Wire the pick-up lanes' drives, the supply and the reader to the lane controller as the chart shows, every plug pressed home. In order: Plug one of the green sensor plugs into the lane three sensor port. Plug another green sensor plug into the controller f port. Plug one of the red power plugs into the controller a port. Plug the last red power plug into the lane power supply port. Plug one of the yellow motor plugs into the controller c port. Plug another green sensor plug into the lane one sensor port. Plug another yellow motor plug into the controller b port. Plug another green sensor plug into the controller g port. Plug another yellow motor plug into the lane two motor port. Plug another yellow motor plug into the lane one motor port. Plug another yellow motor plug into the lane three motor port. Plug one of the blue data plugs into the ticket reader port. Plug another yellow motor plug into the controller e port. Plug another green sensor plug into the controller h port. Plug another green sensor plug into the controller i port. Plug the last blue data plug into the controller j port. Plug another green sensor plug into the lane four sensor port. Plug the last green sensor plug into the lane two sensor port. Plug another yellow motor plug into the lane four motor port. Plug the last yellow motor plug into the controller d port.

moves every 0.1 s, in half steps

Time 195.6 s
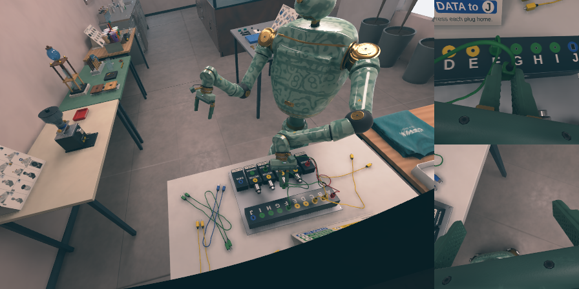C547 R459673470470591470430500572110e521671515 L552711364497572430400501505014e618641393

L465546468486496502500
L487528483492500502500
L498508494
hold
hold
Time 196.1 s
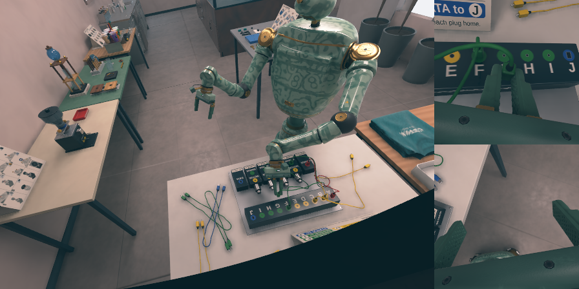C547 R459673470470590470430500572110e521671515 L548718359497567425400500503014e612645398

hold
L499502482
L499506463
L499506455
L501508454
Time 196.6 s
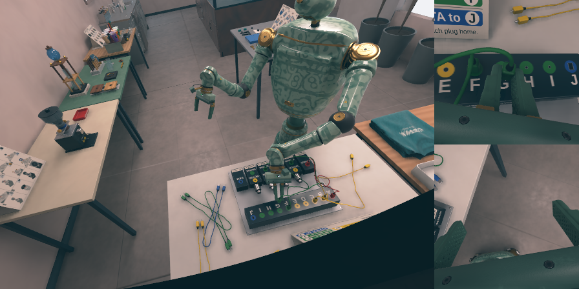C547 R459673470470591470430500572110e521671515 L547719353498567425400500503014e610646399

L501514463498500501500
L500522475
L499524488
L501522498
hold
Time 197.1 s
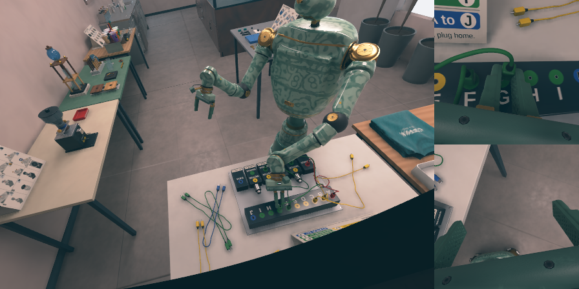C547 R459673470470591470430500572110e521671515 L547725346498566425400500503014e607649403

L501502502
hold
hold
L502502501
L504506501
L504510499
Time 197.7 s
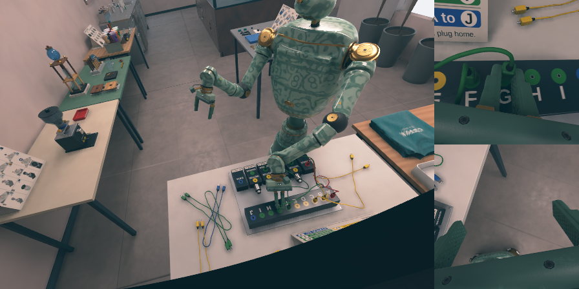C547 R459673470470591470430500572110e521671515 L548726346498566425400500503014e607650403

L500510500
L501508502
L500510500
L500512500502500499500
L500512500
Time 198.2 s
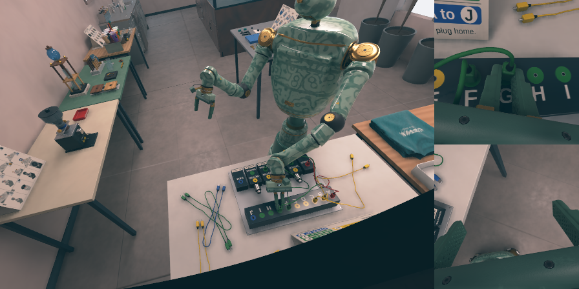C547 R459673470470590470430500572110e521671515 L548728346498566425400500502014e606651405

L500512500
L500514500
L500516500
L500514500
L500514500
